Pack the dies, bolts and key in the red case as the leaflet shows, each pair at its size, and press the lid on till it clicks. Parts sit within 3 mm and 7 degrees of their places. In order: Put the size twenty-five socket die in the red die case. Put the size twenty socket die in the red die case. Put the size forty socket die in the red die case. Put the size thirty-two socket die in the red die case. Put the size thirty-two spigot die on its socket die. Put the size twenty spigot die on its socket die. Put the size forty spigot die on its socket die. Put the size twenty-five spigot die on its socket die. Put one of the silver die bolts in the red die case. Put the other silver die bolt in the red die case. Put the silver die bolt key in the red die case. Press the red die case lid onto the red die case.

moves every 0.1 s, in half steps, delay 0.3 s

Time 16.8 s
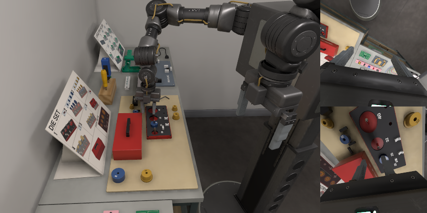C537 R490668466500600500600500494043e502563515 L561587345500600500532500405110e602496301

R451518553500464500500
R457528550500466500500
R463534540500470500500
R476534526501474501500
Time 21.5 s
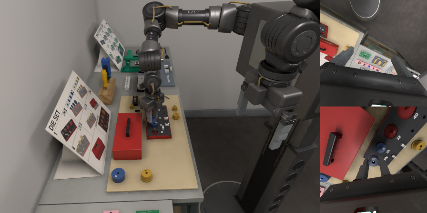C537 R499667445500600500563500578029e498565496 L561587344500600500532500405110e602496301

hold
R500500500500498500500
hold
hold
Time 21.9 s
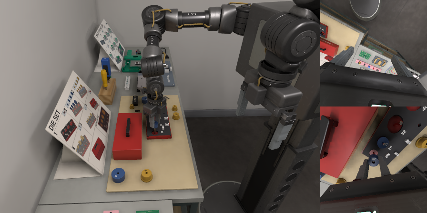C537 R500670443500600500561500579029e498567493 L561587345500600500532500405110e602496301

hold
hold
R501502501
R501506501
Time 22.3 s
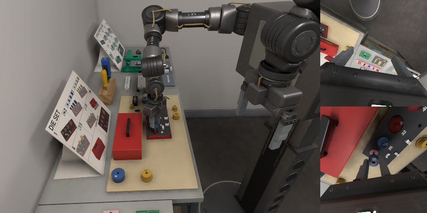C537 R500670443500600500560500580029e498567493 L561587345500600500532500405110e602496301

R501512499
R500518500
R500530500
R500538500
R500540500
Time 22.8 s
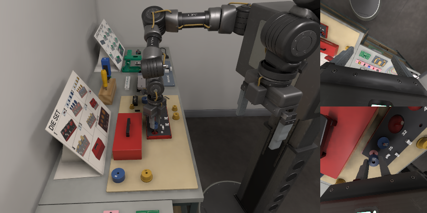C537 R500672443500600500560500580029e498568493 L561587345500600500532500405110e602496301

R500536500
R500526500
R500518500
hold
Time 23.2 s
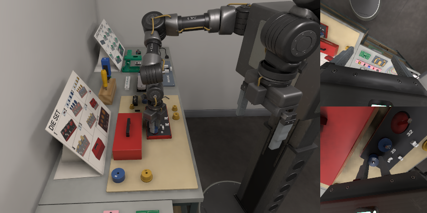C537 R500679443500600500560500580029e499574492 L561587345500600500532500405110e602496301

hold
hold
hold
R503502500500500500510
